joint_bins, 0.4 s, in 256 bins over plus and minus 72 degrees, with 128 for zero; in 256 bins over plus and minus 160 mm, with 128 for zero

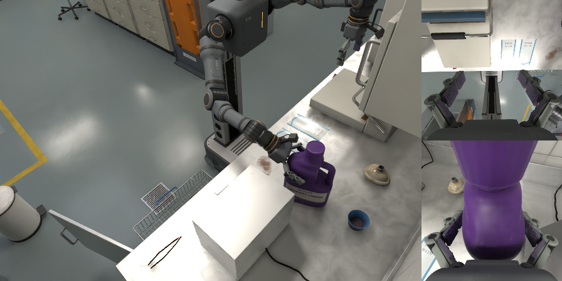R joints 42 37 65 61 -62 -36, 734 -431 1041, 80 27 -53, 32 -95 -1, 105. L joints 111 -22 2 8 -111 24, 608 -19 1218, -1 0 -100, 0 -100 0, 106. Torso joints 712. Camera 1003 -1028 1926, -53 40 -75, 70 71 -11

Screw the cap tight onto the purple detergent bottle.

128 128 129 128 129 128 190 128 128 128 128 128 128 255 128
